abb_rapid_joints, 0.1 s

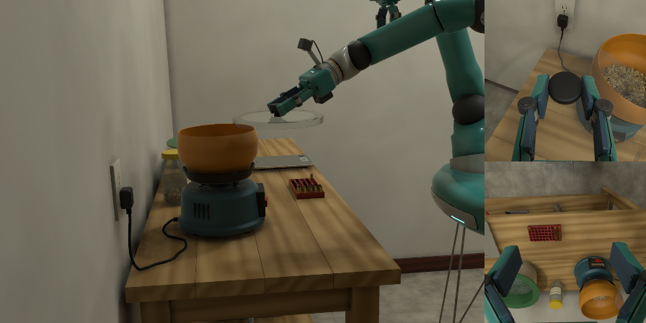R joints -41 15 64 -16 113 36, 360 -92 1319, 0 0 -100, 0 100 0, 96. L joints -19 31 92 -97 44 -82, 693 173 1174, 85 29 -44, 33 -94 0, 36. Torso joints 566. Camera 844 1356 1331, -5 -97 -23, -100 6 -4
T_ROB_R: MoveAbsJ [-41.0,15.2,63.9,-16.4,113.4,36.1], vmax, fine, tool0;
T_ROB_R: g_MoveTo 96.0;
T_ROB_L: MoveAbsJ [-19.3,30.5,91.6,-97.1,43.5,-82.0], vmax, fine, tool0;
T_ROB_L: g_MoveTo 35.7;
Set_torso [566.1];

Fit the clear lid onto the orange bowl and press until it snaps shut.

T_ROB_L: MoveAbsJ [-19.4,37.4,80.6,-92.6,37.9,-90.8], vmax, fine, tool0;
T_ROB_L: g_MoveTo 26.0;
